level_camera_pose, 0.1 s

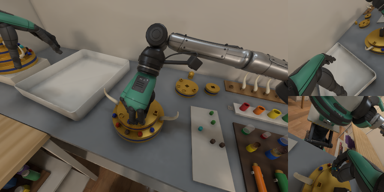R -2 304 204, 0 100 0, -48 0 -88, 4, tips 15 36 124, 24 55 125, 6 56 125, -10 42 56, -22 42 51. L -326 183 347, 0 100 0, -57 0 -82, 96, tips 15 12 123, 21 -106 124, 4 -106 125, -13 -107 122, -28 -104 102. Base. Head -3 31. Camera 406, 1 71 70, 100 -1 0
R500576301500600500452500412004t500500500i500500500m500500500r500500500l500500500 L419546337500600500443500418096t500500500i500500500m500500500r500500500l500500500 B500500500 E500500

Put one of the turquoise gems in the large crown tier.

R500578301500600500452500412000t501511496i499494498m500495497
